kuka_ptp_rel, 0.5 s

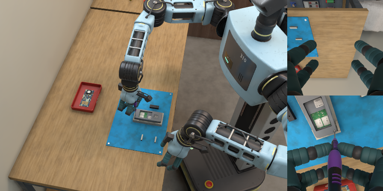R joints 94 21 -99 82 -85 83 -162, 516 -61 78, 1 0 -100, 74 67 1, 3, tips 18 -10 107, 19 9 108, -19 5 109, -19 -5 109. L joints 124 67 -115 118 97 -70 -69, 479 233 178, 31 -17 -94, 49 87 0, 58, tips 19 37 131, 19 -36 131, -19 -37 131, -19 36 131. Torso joints 654. Base. Camera 707 680 1135, -19 -59 -79, -95 31 0

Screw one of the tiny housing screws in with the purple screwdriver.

R: PTP_REL {A1 -0.38, A2 0.03, A3 -0.19, A4 -0.06, A5 -0.25, A6 -0.35, A7 -0.07}
R: GRIP(0.0)
R: SET_index({index_x 0.0, index_y 0.0, index_z 0.9})
L: PTP_REL {A1 -0.07, A2 -0.14, A3 -0.01, A4 -0.18, A5 0.04, A6 0.05, A7 -0.06}
L: GRIP(58.0)
